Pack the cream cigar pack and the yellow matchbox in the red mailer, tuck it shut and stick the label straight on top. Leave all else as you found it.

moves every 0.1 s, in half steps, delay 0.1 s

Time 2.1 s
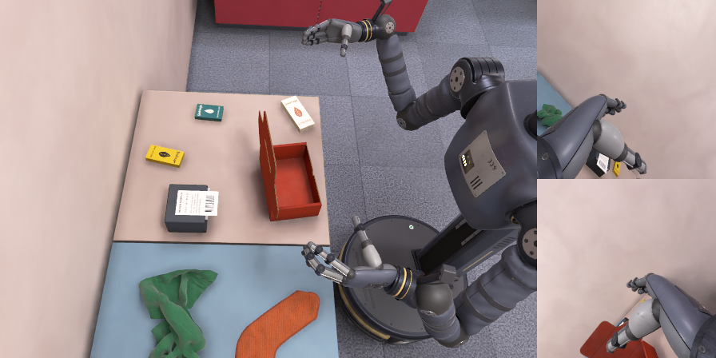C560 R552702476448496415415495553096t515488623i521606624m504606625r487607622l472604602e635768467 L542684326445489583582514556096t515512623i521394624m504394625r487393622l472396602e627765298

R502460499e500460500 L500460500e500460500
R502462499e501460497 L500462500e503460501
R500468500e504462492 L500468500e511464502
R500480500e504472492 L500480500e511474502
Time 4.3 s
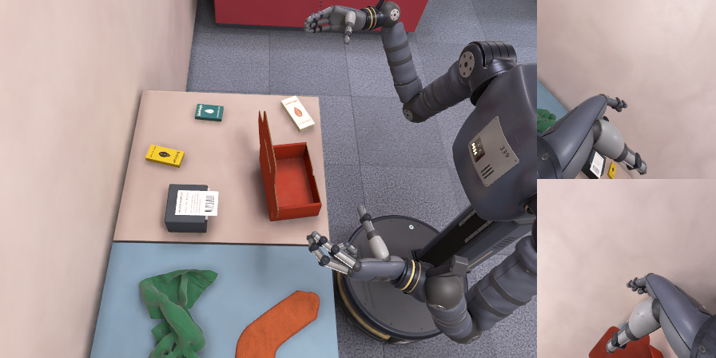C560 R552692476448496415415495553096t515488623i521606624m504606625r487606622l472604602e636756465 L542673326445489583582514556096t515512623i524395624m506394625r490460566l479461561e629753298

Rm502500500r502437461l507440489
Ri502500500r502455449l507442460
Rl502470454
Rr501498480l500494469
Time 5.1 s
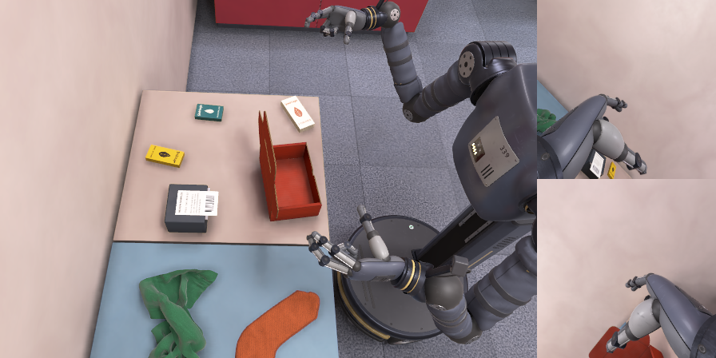C560 R552692476448497415415494552096t515489623i524601625m506605625r490540567l479539560e636756465 L542673326445489583582514556096t515512623i524395624m506394625r490460566l479461560e629753298

R467526491526488509500t500508500i500496500m500489500
R461530488531484510500t500504500i500498500m500495500
R458534488532482512500t500503500i500498500m500499500
R458534488532484512500t500509501i500494500m500497500r500500498l500500498
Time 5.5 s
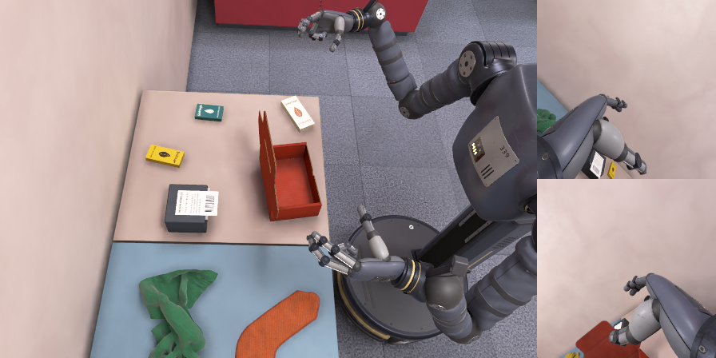C560 R545699474457511410411479540077t515500624i524592626m506592625r490540566l479539560e632755468 L542673326445489583582514556096t515512623i524395624m506394625r490460566l479461560e629753298

R459532486532484512500t500503500i499500500m500499500r501500500l501500500
R458532485532484512500t499500500i500501500r500500501
R458534485532484512500t500497500r500500501l500500501
R458534485534484511500t500498500
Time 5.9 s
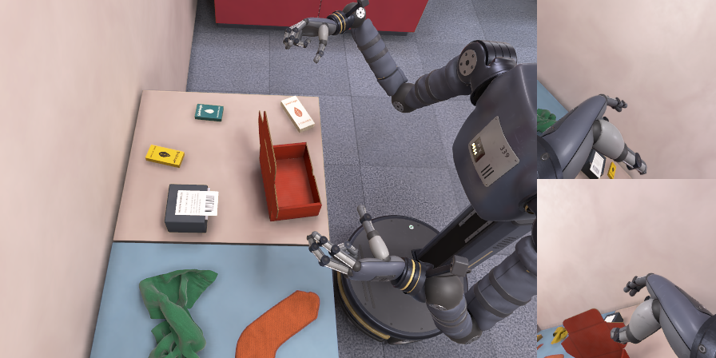C560 R536707471466529410410463522072t515504625i523591626m506591625r490540566l479539559e626751472 L542673326445489583582514556096t515512623i524395624m506394625r490460566l479461560e629753298

R459534486535484513500
R461534485533484514500
R460534484532484512500
R460532484532484512500
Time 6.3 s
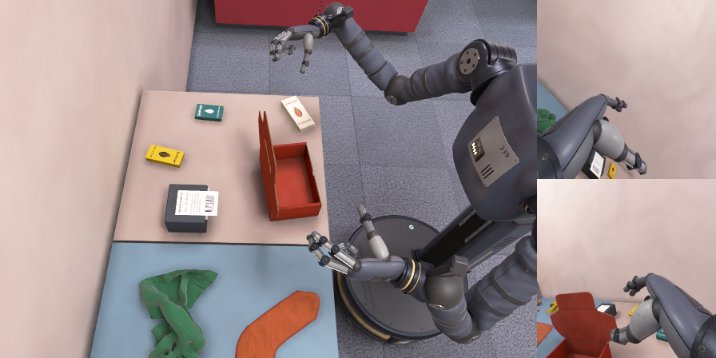C560 R528715468474548416412452500073t515502625i524591626m506591625r490540566l478539560e619747476 L542673326445489583582514556096t515512623i524395624m506394625r490460566l479461560e629753298

R460532484532484512500
R460534484533486514500
R460534484533486514500
R460534484532484512500
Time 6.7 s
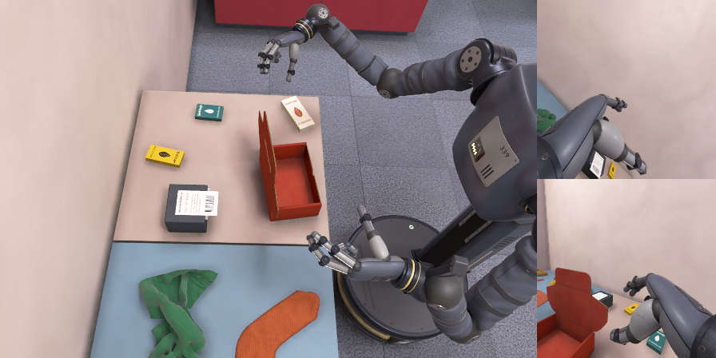C560 R519723465478565427418447477073t515502625i524591626m506591625r490540566l478539560e612743478 L542673326445489583582514556096t515512623i524395624m506394625r490460566l479461560e629753298

R462534483532484512500
R460534481532484512500
R460534481533484514500
R462532483533484514500
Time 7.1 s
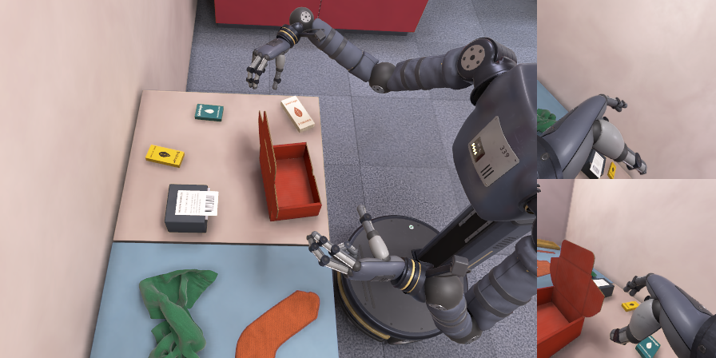C560 R510732462480579442427449454073t515502625i524591626m506591625r490540566l478539560e605738479 L542673326445489583582514556096t515512623i524395624m506394625r490460566l479461560e629753298

R462534483532484512500
R460534484532484512500
R460536481533484514500
R462536480533484514500
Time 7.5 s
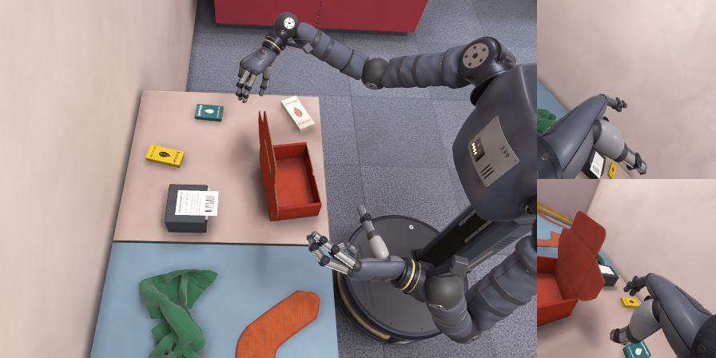C560 R501740459479590461439457434073t515502625i524591626m506591625r490540566l478539560e597732478 L542673326445489583582514556096t515512623i524395624m506394625r490460566l479461560e629753298

R463536481532484512500
R464536483532484512500
R464540483532484512500
R466540482533484514500
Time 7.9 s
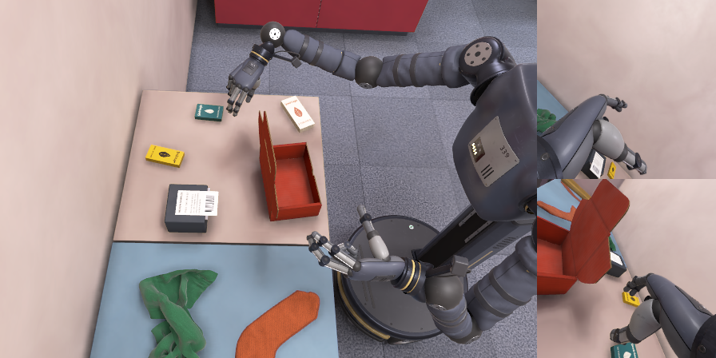C560 R493748456474595481451470418073t515502625i524591626m506591625r490540566l478539560e590728475 L542673326445489583582514556096t515512623i524395624m506394625r490460566l479461560e629753298

R467540484533484514500
R470542484531484513500
R477542487527486511500
R483540490526488509500
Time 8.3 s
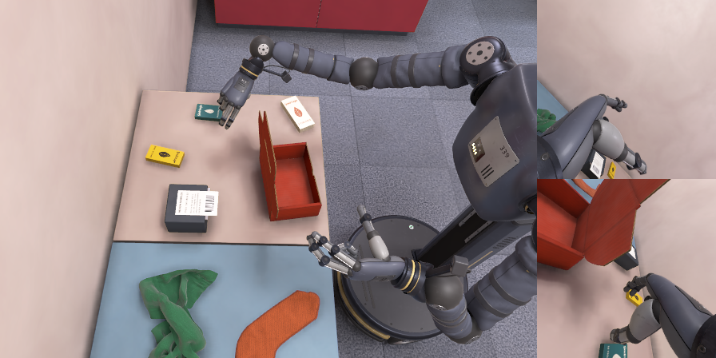C560 R486757453467594500464487408073t515502625i524591626m506591625r490540566l478539560e585725471 L542673326445489583582514556096t515512623i524395624m506394625r490460566l479461560e629753298

R490534492523490509500
R494526494517492508500
R499516498509494503500
R500506500
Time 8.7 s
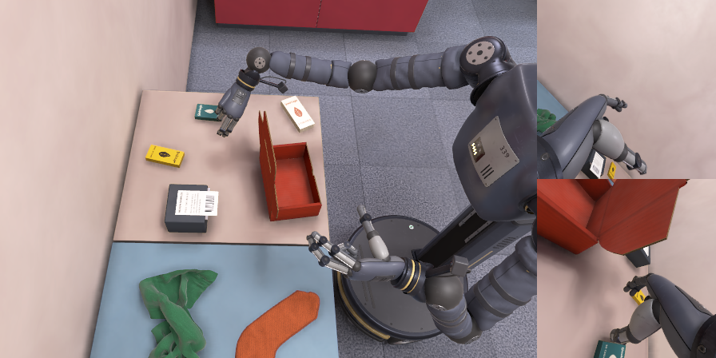C560 R484764452461591511471500404073t515502625i524591626m506591625r490540566l478539560e584726468 L542673326445489583582514556096t515512623i524395624m506394625r490460566l479461560e629753298

hold
hold
hold
B508500502
B521500507
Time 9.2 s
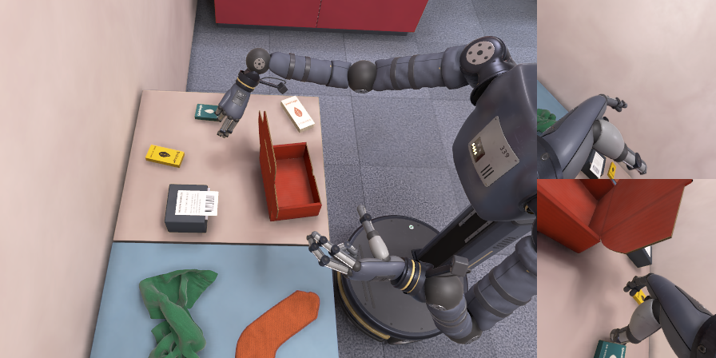C560 R483764452461592512472500404073t515502625i524591626m506591625r490540566l478539560e583725468 L542673326445489583582514556096t515512623i524395624m506394625r490460566l479461560e629753298

B537500513
B548501517
B555501519
B556501518
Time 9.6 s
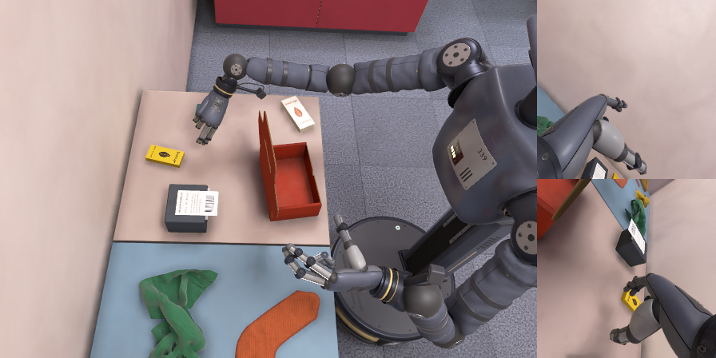C560 R464764443461592510476500403073t515502625i524591626m506591625r490540566l478539560e567725463 L527674319442489581580513559096t515512623i524395624m506394625r490460566l479461560e618753296

B551501516
B540501513
B525500508
B510500502
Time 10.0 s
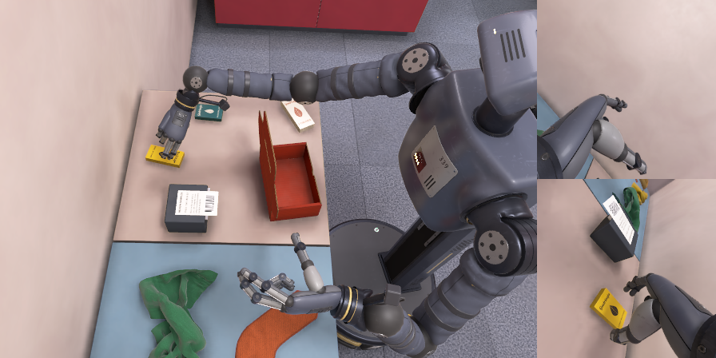C560 R441765431461592508480500402073t515502625i524591626m506591625r490540566l478539560e541725455 L509674310438489578577513562096t515512623i524395624m506394625r490460566l479461560e601753290

hold
hold
hold
hold
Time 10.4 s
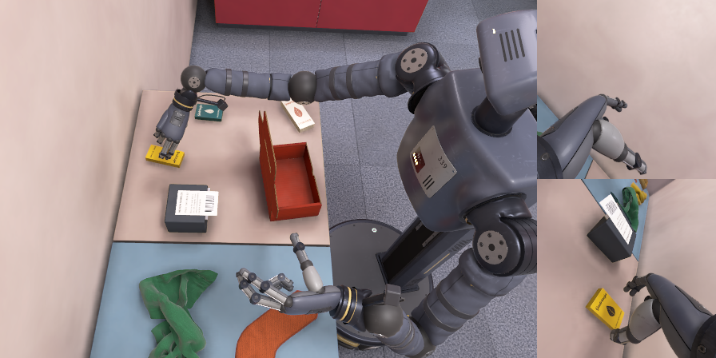C560 R441764431460591508480500402073t515502625i524591626m506591625r490540566l478539560e539725455 L510673310438489578577514562096t515512623i524395624m506394625r490460566l479461560e599753290

hold
hold
hold
hold
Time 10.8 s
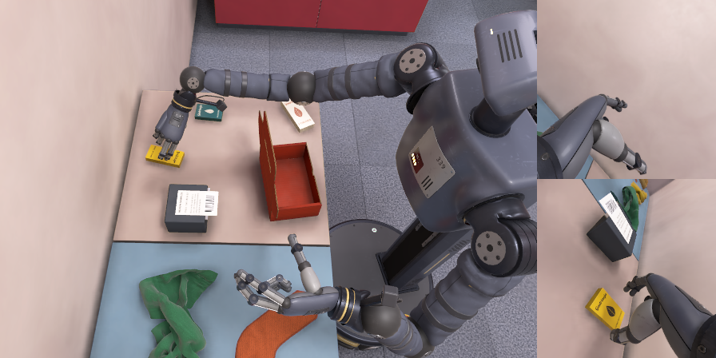C560 R440764430461592508480500402073t515502625i524591626m506591625r490540566l478539560e539725455 L509673310438489578577514563096t515512623i524395624m506394625r490460566l479461560e599753290

hold
R484522498500502500500
R473544499500504500500
R472550497
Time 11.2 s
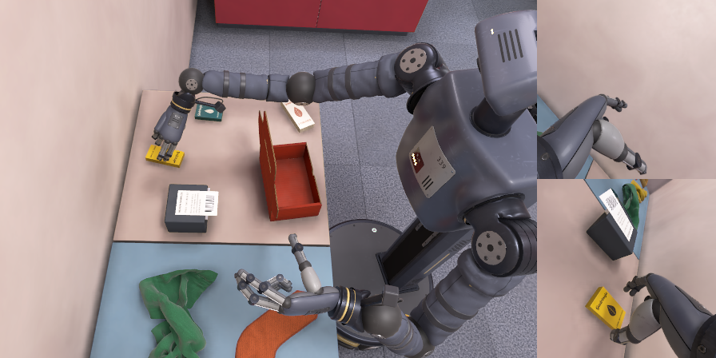C560 R438768430461592508479500402073t515502625i524591626m506591625r490540566l478539560e538725454 L510673310438489578577514563096t515512623i524395624m506394625r490460566l479461560e599753290

R477546499t500503500i500496500m500496500
R489540498501502502500m500495500
R497532499t500504500i500496500m500495500
R501518502t500504500i500496500m500495500
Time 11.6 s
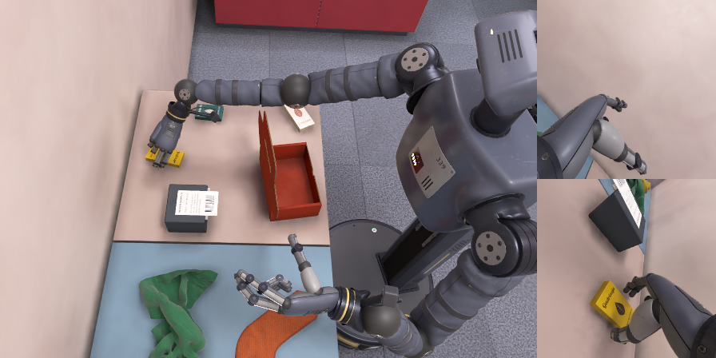C560 R435777430461592509478500402067t515505625i524587626m506587625r490540566l478539560e533721447 L509674310438489578577513563096t515512623i524395624m506394625r490460566l479461560e599753290

Ri500495500m500495500
R500500500t500503500m500495500
Rt500504500i500495500m500495500
Ri500495500m500495500
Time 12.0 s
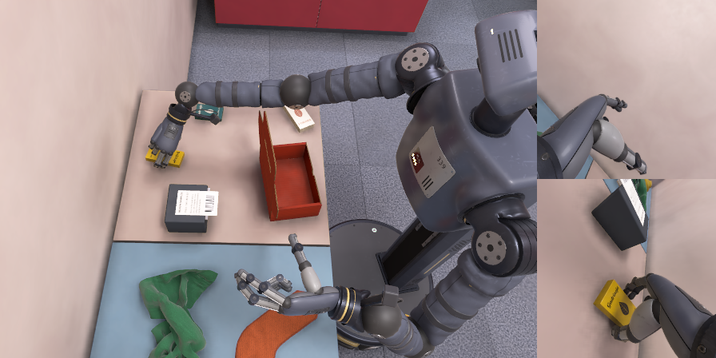C560 R435779430460591509478500403058t515508625i524582626m506581625r490540566l478539560e533721447 L509673310438489578577514563096t515512623i524395624m506394625r490460566l479461560e599753290

Rt500504500i500495500m500495500
Rt500504500i500495500m500495500
Rt500504500i500495500m500495500
Rt500499500i500495500m501500500
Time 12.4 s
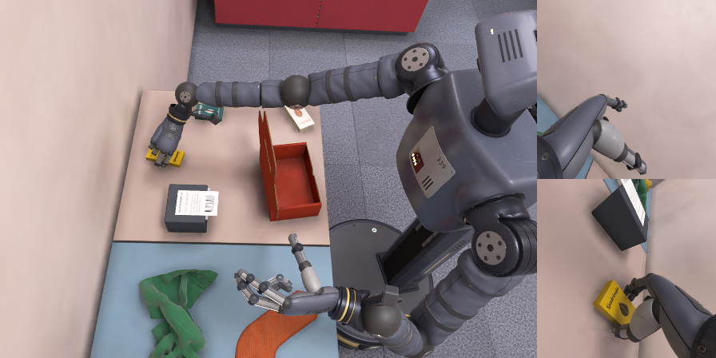C560 R435779430460591509478500403050t515512625i524577626m506576626r490540566l478539560e533721447 L509673310438489578577514563096t515512623i524395624m506394625r490460566l479461560e599753290

Rt500504499i500499499m500498499
Rt500511499i500497499m500496498r500501498l501501498
Rt501517498i499495499m500493498r500500497
Ri499494499r500500497l501500497
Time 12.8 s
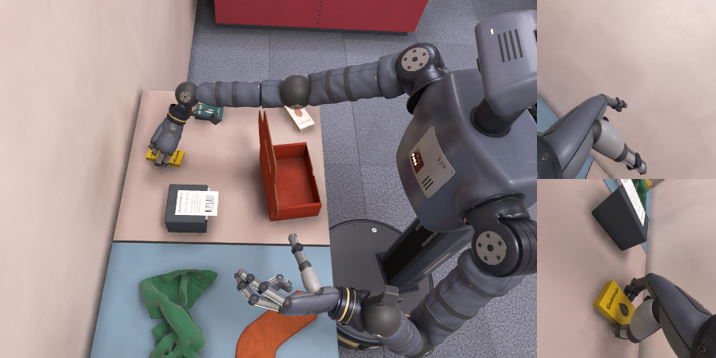C560 R435779430460591509478500403048t515512624i524576625m506575625r490540565l479539559e533721447 L509673310438489578577514563096t515512623i524395624m506394625r490460566l479461560e599753290

Rt501515498i499492499m500492498r500500497l500500498
Rr500500497l500500498
Rr500500497l500500498
R500496500
R500478500r500500497l501501498
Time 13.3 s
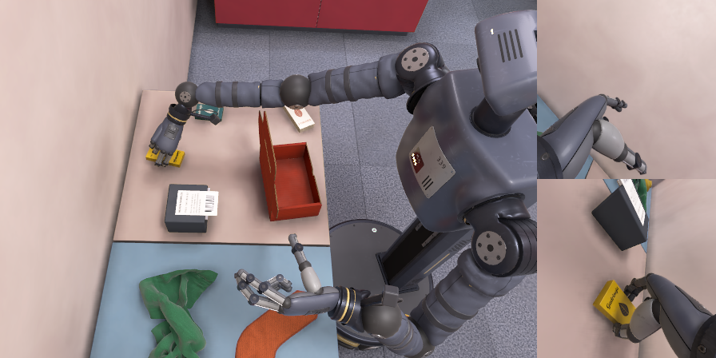C560 R435779430460591509478500403047t515513624i524575625m506575625r490540561l479540555e533721447 L509673310438489578577514563096t515512623i524395624m506394625r490460566l479461560e599753290

R501458502
R501452502r500501497l500501498
R502460499
R502476499
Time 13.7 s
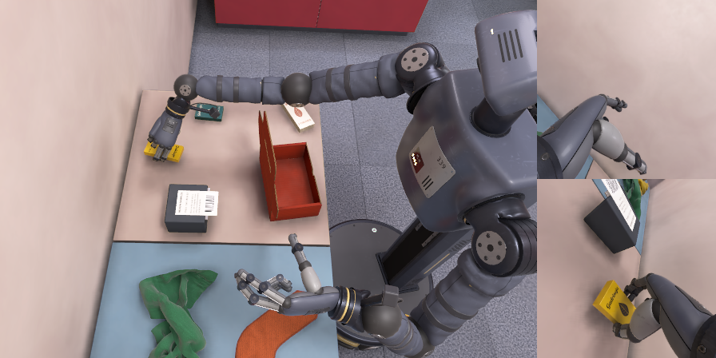C560 R435770430460591509478500403047t515513624i524575625m506575625r490540558l479541553e534721449 L510673310438489578577514563096t515512623i524395624m506394625r490460566l479461560e599753290

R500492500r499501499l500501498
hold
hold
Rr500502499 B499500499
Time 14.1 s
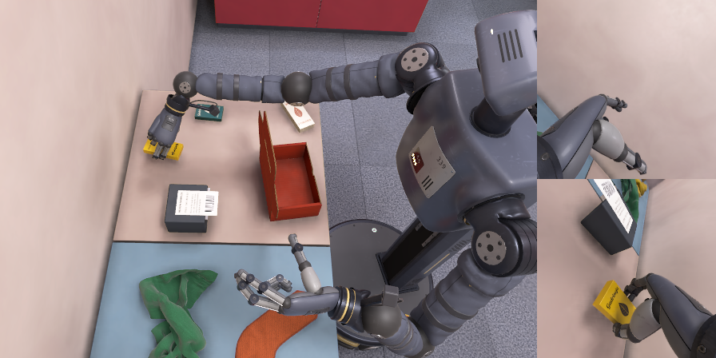C560 R435769430461591509478500403047t515513624i524575625m506575625r490541557l478542551e534721450 L509673310438489578577514563096t515512623i524395624m506394625r490460566l479461560e599753290

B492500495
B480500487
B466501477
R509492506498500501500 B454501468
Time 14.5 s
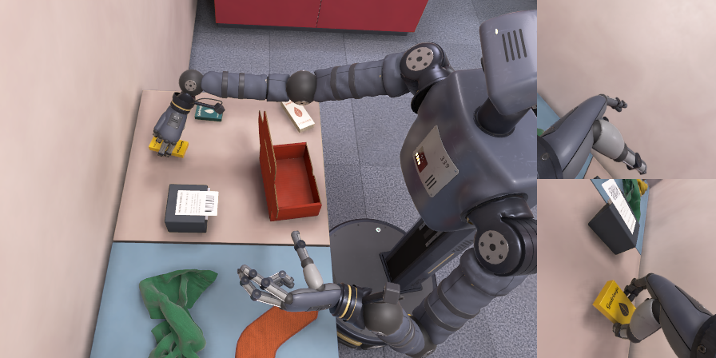C560 R441770435461592511475501403047t515513624i524575625m506575625r490543556l478542551e539721452 L512674313440489579578513561096t515512623i524395624m506394625r490460566l479461560e601753291

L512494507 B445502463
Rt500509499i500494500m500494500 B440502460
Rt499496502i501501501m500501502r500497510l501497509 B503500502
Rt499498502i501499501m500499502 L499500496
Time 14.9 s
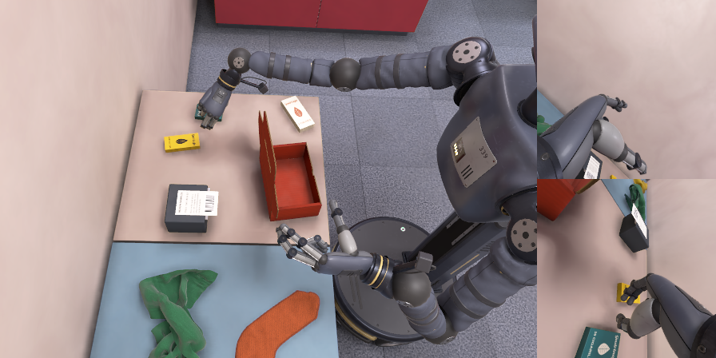C560 R473768460462591514465500406021t516529622i523566624m506566623r490543556l478542551e570721464 L531673331450489586585514552096t515512623i524395624m506394625r490460566l479461560e614753298

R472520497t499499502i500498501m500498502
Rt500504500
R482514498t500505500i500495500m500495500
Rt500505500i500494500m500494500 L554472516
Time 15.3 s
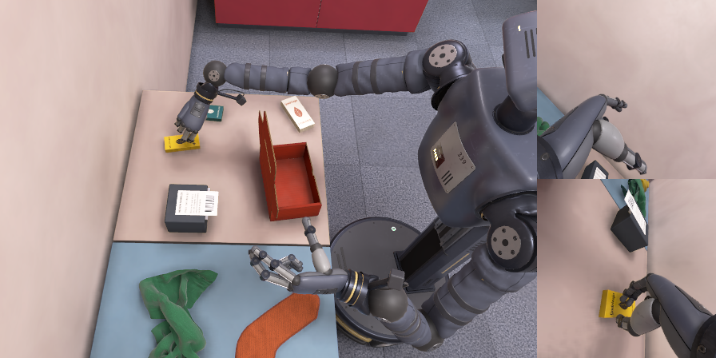C560 R451773446465593513470502405021t515528624i523564626m506564626r490540566l479539560e557720459 L513677320444490583582510556096t515512623i524395624m506394625r490460566l479461560e609753296

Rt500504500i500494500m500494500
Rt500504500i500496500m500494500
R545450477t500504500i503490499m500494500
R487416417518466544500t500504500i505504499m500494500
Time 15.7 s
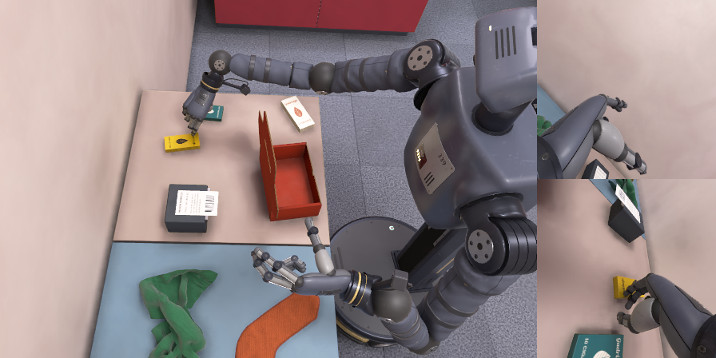C560 R462775459476597509457498410021t515533624i520582628m506557626r490540566l479539560e569728471 L520676320444490582582510557096t515512623i524395624m506394625r490460566l479461560e616754295

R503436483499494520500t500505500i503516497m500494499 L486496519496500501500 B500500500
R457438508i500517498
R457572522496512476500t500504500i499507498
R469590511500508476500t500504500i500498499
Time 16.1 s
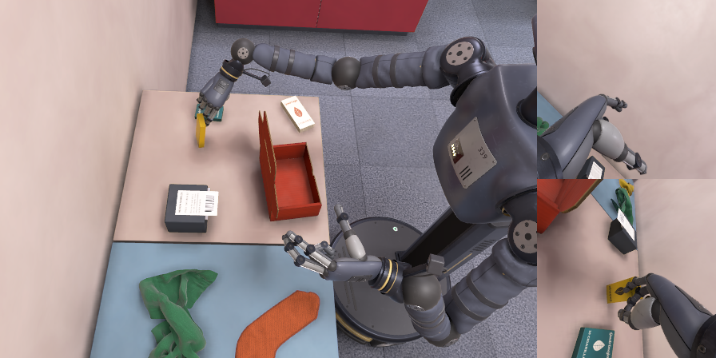C560 R467764458464593508461493408016t515538624i524588626m506550625r490540566l479539560e567726469 L527673324445490583581514556096t515512623i524395624m506394625r490460566l479461560e611753296

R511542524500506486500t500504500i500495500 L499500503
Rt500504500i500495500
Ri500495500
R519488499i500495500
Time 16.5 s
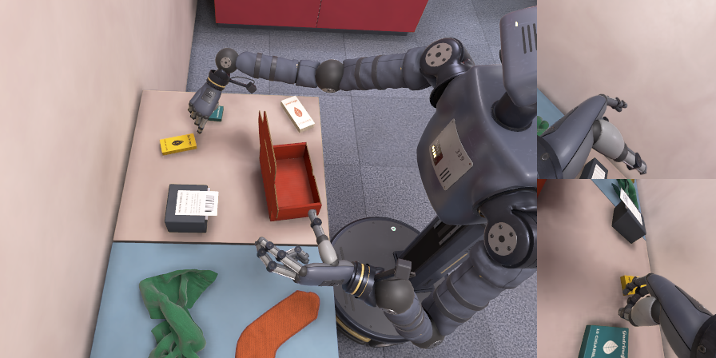C560 R465774461474596509457497410010t516541625i524583625m506551625r490540566l479539560e565725468 L520675324445491583582513556096t515512623i524395624m506394625r490460566l479461560e610753296

Ri500495500
Ri500495500
Ri500495500
Ri500495500m500499500
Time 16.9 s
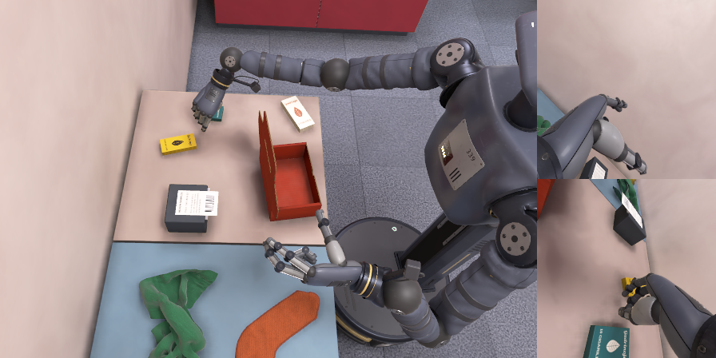C560 R465774460474596509457497410007t516542625i524577625m506551625r490540566l479539560e563723466 L521676323444491583582512556096t515512623i524395624m506394625r490460566l479461560e610753296

Ri500495500
Ri500495500
R505492504t499486499i500492500m500516501
R511474512500496500500t499477500i500502500m501522500
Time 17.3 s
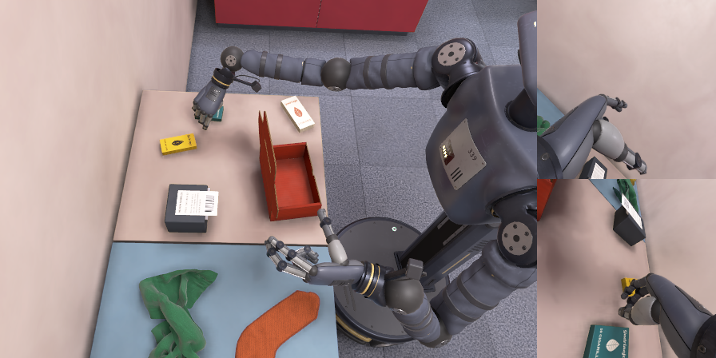C560 R467772461474596509457497410004t516542625i524571625m506552626r490540566l479539560e563723466 L523675324444491583582513556096t515512623i524395624m506394625r490460566l479461560e610753296

R521464520501490502500t500473500i500513500m500523500
R526472524502484506500t500471500i500522500m500527499
R526488521502480506500t500480499i500518500m499520499
R522496521501478504500
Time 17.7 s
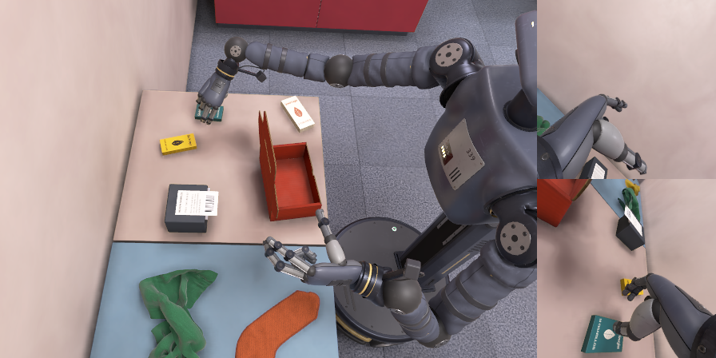C560 R471767465470595508465497406059t515510625i524585626m507583626r490540566l479539560e566724471 L522675324444491583582513556096t515512623i524395624m506394625r490460566l479461560e610753296

R520496518501478504500
R521496520503478505500t500498500
R523496520503478505500
R523496520501478504500
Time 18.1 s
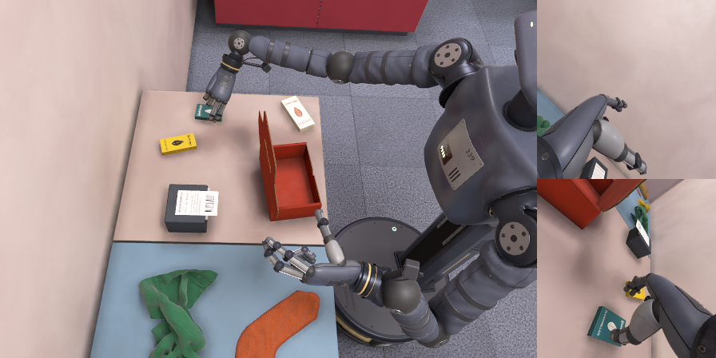C560 R475766469466594504482498402074t515502624i524591626m506591625r490540566l479539560e568724475 L522675324444491583582513556096t515512623i524395624m506394625r490460566l479461560e610753296

R522498521501478504500
R519496521502478506500
R521496520503478505500
R522496519502478503500
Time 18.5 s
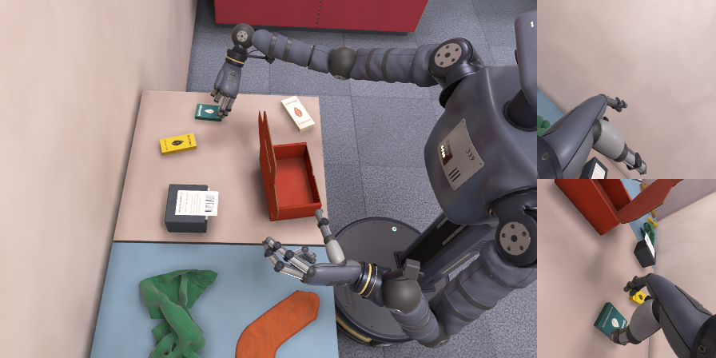C560 R480765473461592499498498400074t515502624i524591626m506591625r490540566l479539560e570722478 L522675324444491583582513556096t515512623i524395624m506394625r490460566l479461560e610753296

R520496518502480503500
R518496517501482504500
R513498513501486504500
hold
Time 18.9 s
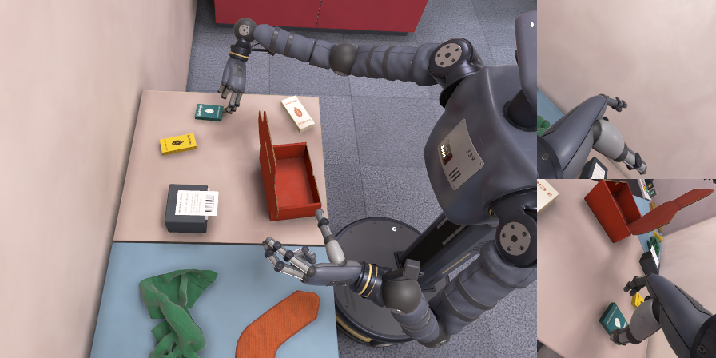C560 R484764476459591494513500401074t515502624i524591626m506591625r490540566l479539560e571721480 L522675324444491583582513556096t515512623i524395624m506394625r490460566l479461560e610753296

hold
hold
B505500505
B517500518
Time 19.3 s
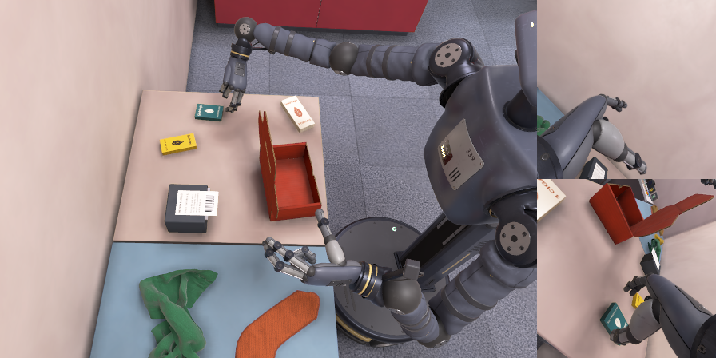C560 R484764477459591494514500401074t515502624i524591626m506591625r490540566l479539560e571721480 L522675324444491583582513556096t515512623i524395624m506394625r490460566l479461560e610753296

B532501534
R488506493 L488506493 B543502545
B546502547
B540501540
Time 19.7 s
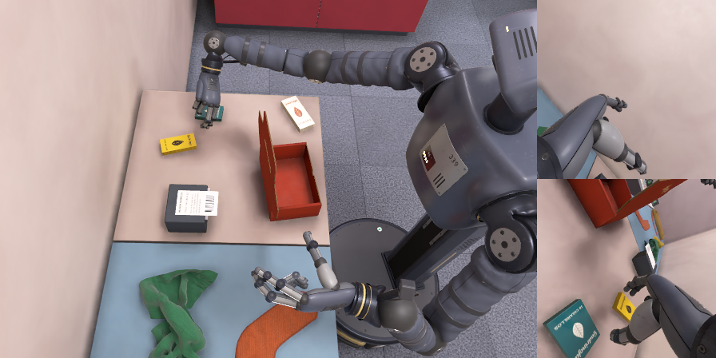C560 R459765456459591489525500403074t515502624i524591626m506591625r490540566l479539560e550721471 L514675308436491576575513565096t515512623i524395624m506394625r490460566l479461560e606753291

B525501525
R510492508
R514492510 L514492510
hold
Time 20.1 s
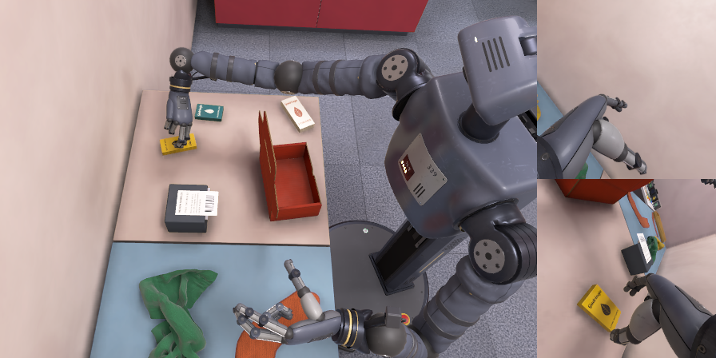C560 R446765442461591487531500405074t515502624i524591626m506591625r490540566l479539560e531720461 L509676298431491572571512569096t515512623i524395624m506394625r490460566l479461560e602753286

R501498502500500500500
hold
hold
hold
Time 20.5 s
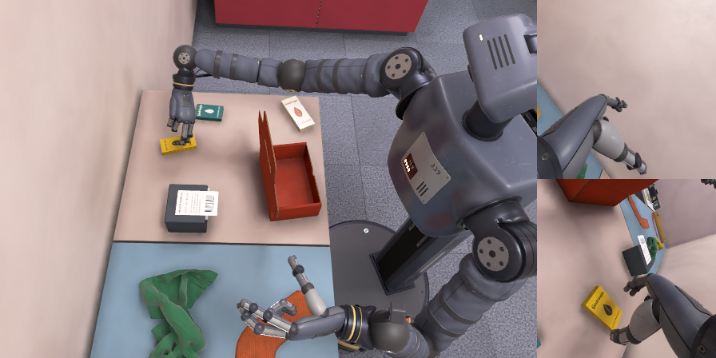C560 R447765443461591487531500405074t515502624i524591626m506591625r490540566l479539560e532720462 L510675299431491572571512569096t515512623i524395624m506394625r490460566l479461560e602753287

L507496503
hold
R499502498
R496510498
